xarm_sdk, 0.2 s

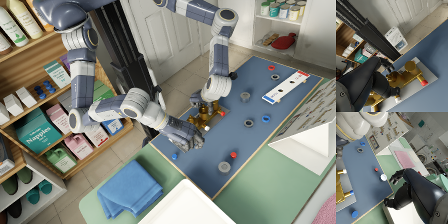R 542 -171 188, 0 0 -100, 82 57 0, 52, tips 15 13 124, 24 80 125, 6 80 126, -10 40 66, -21 39 60. L 414 42 92, 0 0 -100, 100 -8 0, 53, tips 14 -12 124, 24 -81 125, 6 -80 126, -10 -43 56, -22 -42 52. Base. Camera 893 -388 780, -62 33 -71, 64 73 -22
right.set_servo_cartesian([542.3, -171.1, 188.1, -179.9, -0.3, 124.9])
right.set_gripper_position(459)
right.move_thumb(15.3, 13.4, 124.2)
right.move_index(23.7, 80.2, 125.4)
right.move_middle(6.4, 80.4, 125.7)
right.move_ring(-9.7, 40.4, 66.3)
right.move_little(-21.4, 38.7, 59.6)
left.set_servo_cartesian([414.2, 41.9, 92.0, 180.0, -0.1, 85.6])
left.set_gripper_position(473)
left.move_thumb(14.4, -11.8, 124.4)
left.move_index(23.5, -80.6, 125.3)
left.move_middle(5.7, -79.8, 125.6)
left.move_ring(-10.0, -43.0, 56.3)
left.move_little(-21.9, -41.9, 51.7)
base.move(0.0, 0.0, 0.0)

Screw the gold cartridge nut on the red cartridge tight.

right.set_servo_cartesian([542.2, -170.7, 188.3, -179.9, -0.2, 124.9])
right.set_gripper_position(461)
right.move_thumb(15.5, 12.9, 124.6)
right.move_index(23.7, 80.0, 125.4)
right.move_middle(6.3, 80.2, 125.6)
right.move_ring(-9.7, 40.5, 65.9)
right.move_little(-21.2, 38.7, 59.6)
left.set_servo_cartesian([414.1, 41.7, 94.4, 180.0, -0.2, 111.1])
left.set_gripper_position(472)
left.move_thumb(15.4, -12.8, 124.4)
left.move_index(23.5, -79.8, 125.2)
left.move_middle(6.7, -80.8, 125.6)
left.move_ring(-10.0, -41.0, 60.3)
left.move_little(-21.9, -40.9, 54.7)
base.move(0.0, -0.1, 0.0)
